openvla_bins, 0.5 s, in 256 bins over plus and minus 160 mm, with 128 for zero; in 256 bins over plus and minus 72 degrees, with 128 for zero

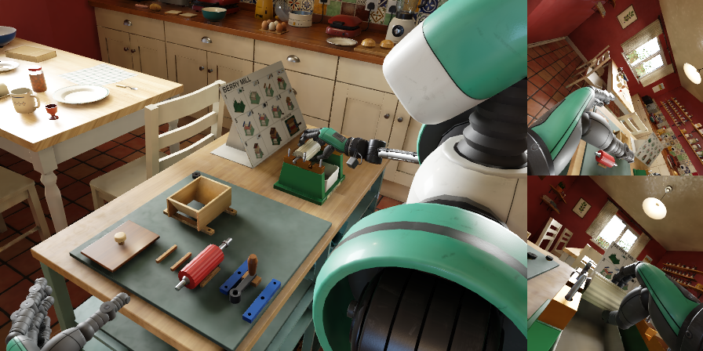R 142 -82 1331, -65 36 67, -54 -84 -8, 46, tips 15 13 124, 24 74 125, 6 75 125, -10 43 56, -22 42 51. L -235 153 522, 23 -56 79, 97 7 -23, 96, tips 15 12 123, 21 -106 124, 4 -106 125, -13 -107 122, -28 -104 102. Base. Camera 738, 5 -85 -52

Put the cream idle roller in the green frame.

128 128 129 128 128 128 170 128 120 127 128 138 128 128 137 128 128 126 130 128 127 129 128 128 128 128 128 128 255 128 128 128 128 128 128 128 128 128 128 128 128 128 128 128 128 128 128
